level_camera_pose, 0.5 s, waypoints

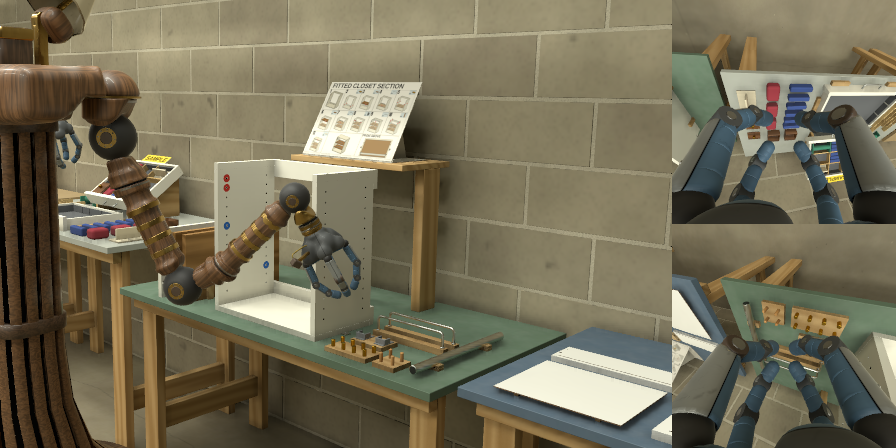R 33 514 2029, 48 87 6, -11 -1 99, 28, tips 0 -24 179, 24 0 179, 0 23 179, -24 0 179. L -1029 263 2933, 11 91 40, -98 15 -8, 49, tips 0 35 179, 35 0 179, 0 -34 179, -35 0 179. Base. Camera 726, 0 16 99, 100 -2 0
R508629757548587506489499599028t500500500i500500500m500500500r500500500 L243566983511591540402515492049t500500500i500500500m500500500r500500500 B500500500

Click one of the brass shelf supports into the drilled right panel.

R518661768512599501496500600027
